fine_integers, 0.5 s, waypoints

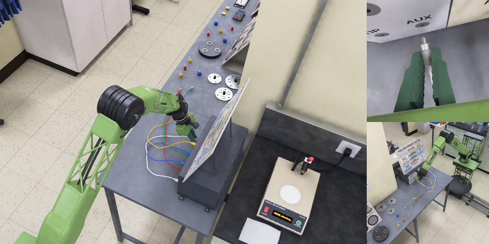R 907 -253 49, 1 -50 -86, -100 -1 0, 12. Base. Camera -77 -550 1509, 57 21 -79, 41 -91 5
90664,-25322,4896,19318,-19222,5225,1154,0,0,0

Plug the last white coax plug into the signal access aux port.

90564,-25962,4576,19089,-19402,5169,40,7,7,1
